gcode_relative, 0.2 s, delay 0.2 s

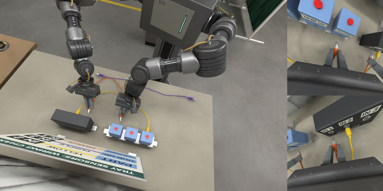R 699 -118 61, 45 32 -84, 25 -94 -23, 13. L 646 42 60, 43 -7 -90, 36 -90 25, 13. Base. Camera 854 190 759, -46 -14 -88, -50 86 13

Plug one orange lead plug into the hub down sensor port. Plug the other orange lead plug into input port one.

T1 G91 G1 X0.0 Y0.0 Z0.0 A0.0 B0.0 C0.0 S0.5
T2 G91 G1 X0.0 Y0.0 Z0.0 A0.0 B0.0 C0.0 S0.1
